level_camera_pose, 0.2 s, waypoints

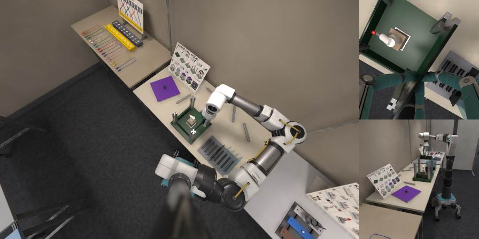R 167 844 314, -2 100 4, 71 4 -71, 1, tips 0 -8 199, 4 4 199, -6 4 198. Base. Head 24 69. Camera 1995, 0 93 36, 100 0 0
R542711328498600504571504429001t500500500i500500500m500500500 B500500500 E500500

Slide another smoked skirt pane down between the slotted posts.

R542713328498600504571504429006t500517494i488485493m510490495
